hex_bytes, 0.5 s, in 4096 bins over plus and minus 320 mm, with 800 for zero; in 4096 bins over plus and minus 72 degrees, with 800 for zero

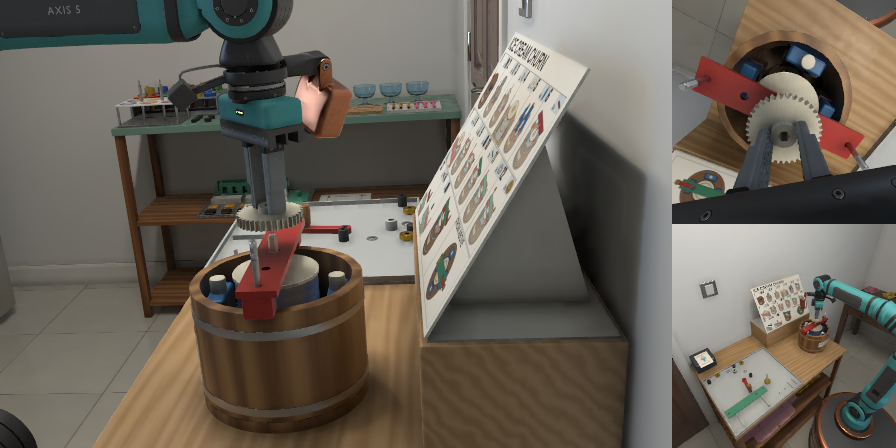R -95 238 811, 0 100 0, -58 0 82, 26. Camera 1284, -2 32 95, 100 7 0

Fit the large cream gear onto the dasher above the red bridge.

80080181A7F3807801FFF
